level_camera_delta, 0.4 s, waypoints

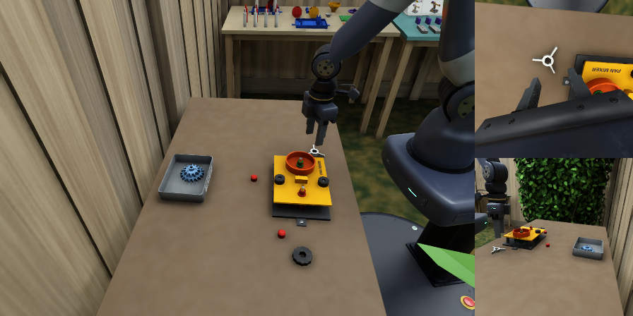R 217 536 742, 0 100 -1, 27 -1 -96, 50. Base. Camera 617, -1 64 77, 100 2 0

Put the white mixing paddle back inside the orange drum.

R506536511500482500485 B500500500
